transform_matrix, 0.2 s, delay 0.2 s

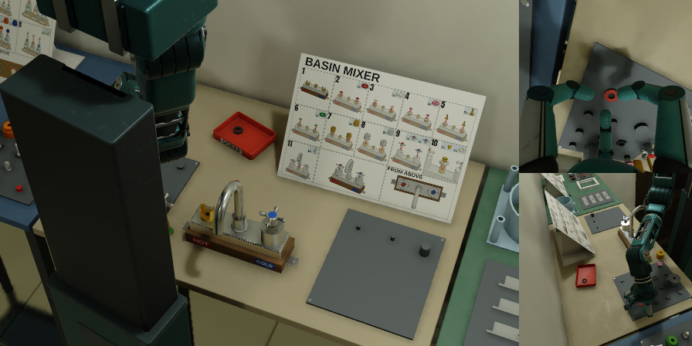R 292 372 23, 0 0 -100, 9 -100 0, 37, tips 0 -27 136, 23 14 136, -23 14 136. Base. Camera -652 -642 1383, 58 37 -73, 54 -84 0
matrix: 0.996 0.089 0.000 0.292 0.089 -0.996 -0.005 0.372 -0.001 0.005 -1.000 0.023; gripper: 0.037; thumb: 0.000 -0.027 0.136; index: 0.023 0.014 0.136; middle: -0.023 0.014 0.136
base: 0.000 0.000 0.000

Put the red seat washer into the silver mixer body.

matrix: 0.996 0.090 0.001 0.292 0.090 -0.996 -0.004 0.371 0.000 0.004 -1.000 0.006; index: 0.024 0.014 0.137; middle: -0.024 0.014 0.136
